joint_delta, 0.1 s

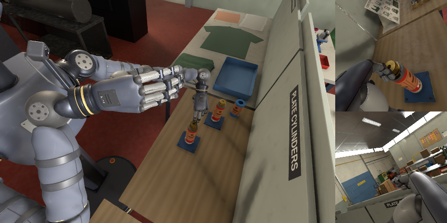R joints 74 6 -44 126 16 -81 111, 450 117 700, 32 93 -18, 89 -23 38, 96, tips 15 -12 123, 21 106 124, 4 106 125, -13 107 122, -28 104 102. L joints 39 48 -18 65 85 -91 -76, 545 416 216, 1 -1 -100, -30 95 -1, 64, tips 15 -4 125, 24 -82 126, 7 -84 125, -10 -40 66, -21 -39 60. Torso joints 835. Base. Camera 569 -142 918, -20 58 -79, 94 35 2

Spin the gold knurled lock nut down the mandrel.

R502502504508503494501500 L508478486524479517541504t500500500i499492500m498497501r500500500l500500500 B501500500
